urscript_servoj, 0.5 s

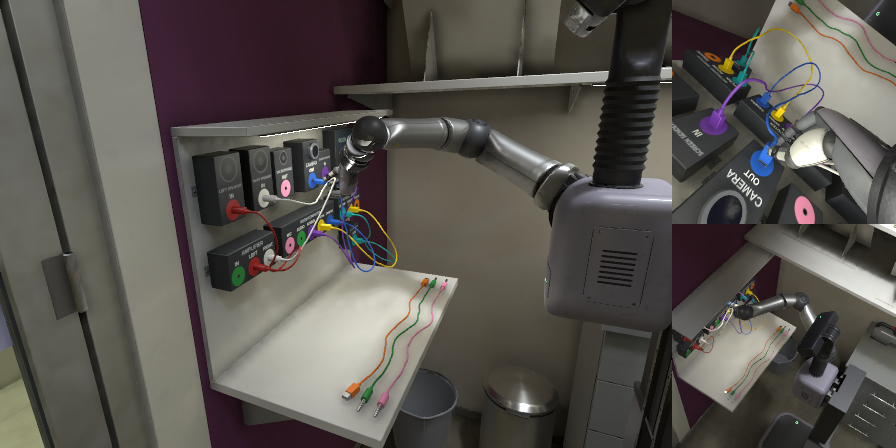R joints 117 31 81 93 69 93 70, 603 -120 345, 93 -31 -17, -22 -14 -97, 0, tips 14 32 105, 14 48 105, 5 37 60, -9 34 53. Torso joints 801. Base. Camera 168 723 534, 42 -86 -30, -90 -43 -4
servoj([2.0406, 0.5477, 1.4144, 1.6264, 1.2012, 1.6148, 1.2245])
rq_move(255)
set_thumb([0.014, 0.032, 0.105])
set_index([0.014, 0.048, 0.105])
set_middle([0.005, 0.037, 0.060])
set_ring([-0.009, 0.034, 0.053])
set_torso([0.801])
set_base([0.000, 0.000, 0.0000])

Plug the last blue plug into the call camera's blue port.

servoj([2.0380, 0.5207, 1.4153, 1.5824, 1.2044, 1.6087, 1.2081])
set_thumb([0.015, 0.046, 0.099])
set_index([0.015, 0.035, 0.100])
set_middle([0.005, 0.037, 0.056])
set_ring([-0.009, 0.034, 0.050])
